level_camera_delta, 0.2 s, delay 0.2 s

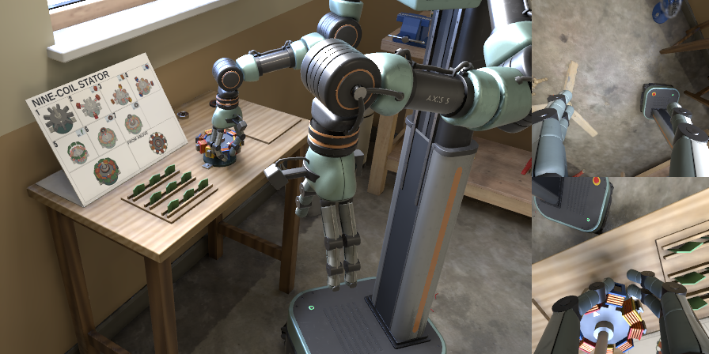R -81 764 1294, -1 100 0, -78 -1 -63, 17, tips 0 -17 145, 12 17 147, -12 17 146. L 91 460 555, 0 100 0, -29 0 96, 126, tips 0 75 145, 12 -74 147, -12 -74 147. Base. Camera 835, 2 54 84, 100 -4 0

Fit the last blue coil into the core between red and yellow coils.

R496500512500500500492t500502500i500498500m500498501 L501500500500500500500 B500500500
